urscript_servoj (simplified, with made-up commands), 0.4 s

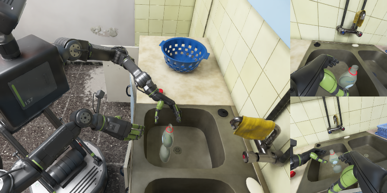R joints 78 17 -86 110 -145 56 -64, 441 160 141, -6 72 -70, 100 9 0, 95, tips 15 -8 124, 22 102 125, 4 102 126, -13 102 122, -27 98 106. L joints 13 60 -18 114 -147 50 -85, 537 315 74, 47 -55 -69, -76 -65 0, 90, tips 15 5 124, 21 -99 126, 4 -100 126, -12 -99 122, -28 -100 105. Torso joints 363. Camera 774 -253 837, -38 59 -71, 82 57 3
right: servoj([1.3547, 0.3011, -1.5060, 1.9284, -2.5328, 0.9758, -1.1149])
right: rq_move(3)
right: set_thumb([0.015, -0.008, 0.124])
right: set_index([0.022, 0.102, 0.125])
right: set_middle([0.004, 0.102, 0.126])
right: set_ring([-0.013, 0.102, 0.122])
right: set_little([-0.027, 0.098, 0.106])
left: servoj([0.2315, 1.0416, -0.3069, 1.9902, -2.5700, 0.8645, -1.4780])
left: rq_move(17)
left: set_thumb([0.015, 0.005, 0.124])
left: set_index([0.021, -0.099, 0.126])
left: set_middle([0.004, -0.100, 0.126])
left: set_ring([-0.012, -0.099, 0.122])
left: set_little([-0.028, -0.100, 0.105])
set_torso([0.363])

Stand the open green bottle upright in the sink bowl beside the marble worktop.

right: rq_move(4)
right: set_index([0.021, 0.102, 0.125])
right: set_little([-0.028, 0.100, 0.104])
left: servoj([0.2505, 1.2209, -0.2113, 2.0708, -2.3654, 0.9116, -1.4706])
left: rq_move(16)
left: set_index([0.021, -0.100, 0.126])
left: set_ring([-0.012, -0.100, 0.122])
left: set_little([-0.028, -0.099, 0.105])
